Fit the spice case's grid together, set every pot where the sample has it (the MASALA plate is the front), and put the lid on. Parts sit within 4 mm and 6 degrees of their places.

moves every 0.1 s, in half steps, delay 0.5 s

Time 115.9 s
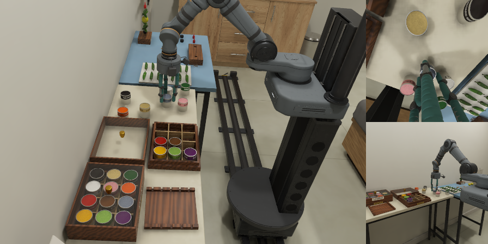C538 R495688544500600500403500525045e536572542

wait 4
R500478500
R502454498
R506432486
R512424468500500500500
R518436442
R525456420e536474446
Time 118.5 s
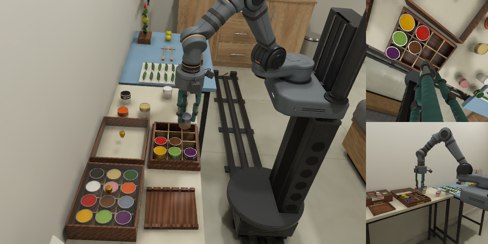C538 R515669479500600500403500525043e557561503

hold
hold
hold
R502518500
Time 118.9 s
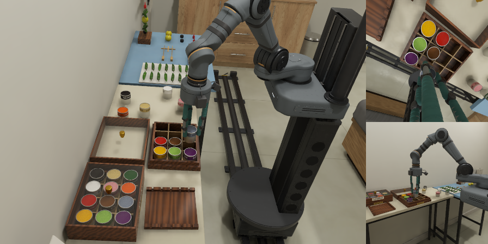C538 R519673465500600501403500525043e558564494

R504536498502500500500
R504546496
R500546498
R500538500
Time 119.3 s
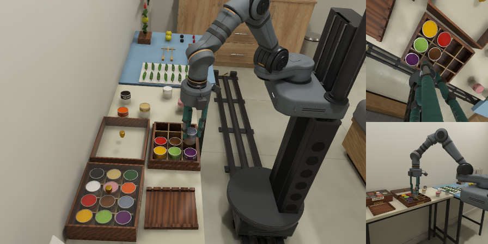C538 R519674465500600500403500525043e557565494

R500528502
R500514502
hold
hold
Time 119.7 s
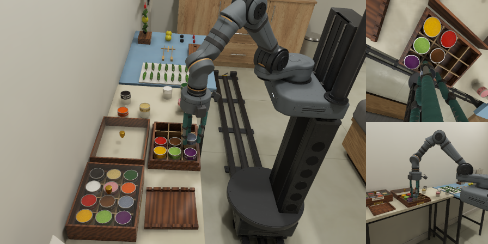C538 R519682464500600501403500525043e555567491

R500500500500500500511
hold
hold
hold
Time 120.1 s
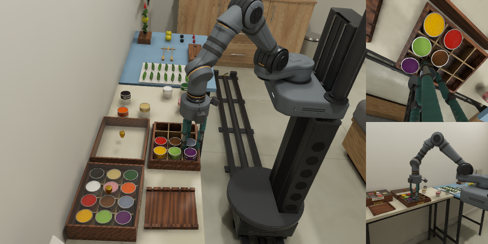C538 R519687465500600501403500525043e553570489

hold
hold
R500474500
R498450506
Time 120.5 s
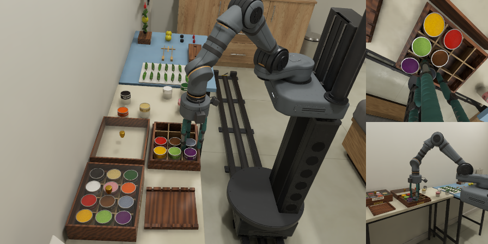C538 R519687465500600501403500525055e553570489

R490450540
R480466576
R473482600
R471494608
R473498610
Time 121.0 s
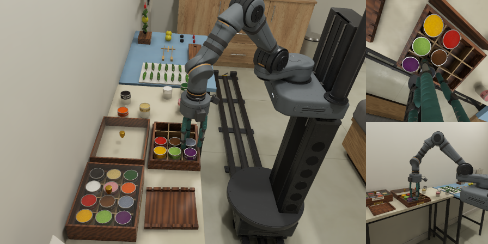C538 R519683465500600501403500525054e554569490

R473500608
R471500608
R473500610
R473500610
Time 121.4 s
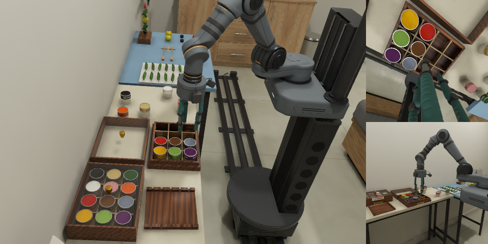C538 R515676482500600500403500525054e555563501

R471500610
R471500608
R473500608
R473500608500500500500
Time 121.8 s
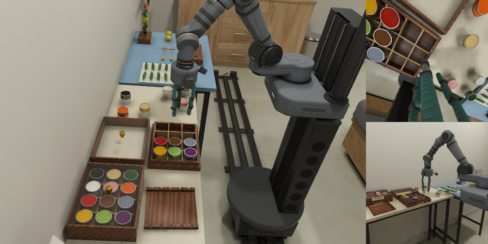C538 R509676506500600500403500525054e551562517

R471500608
R471504606
R475508598
R482514572
